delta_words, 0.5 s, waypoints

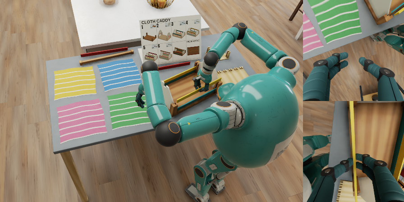R 329 1092 1003, -4 100 5, -55 -7 83, 0, tips 0 -7 145, 12 10 146, -12 10 146. L 28 986 794, 0 100 1, 99 0 -11, 26, tips 0 22 145, 12 -21 146, -12 -21 147. Base. Camera 2090, 4 77 64, 100 -5 0

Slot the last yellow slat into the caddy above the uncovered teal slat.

R left 3 down 10 away 2 tipaway 2 tipleft 1t500521488i500480490m500481491 L right 1 open 1t500500500i500500500m500500500 B501501500
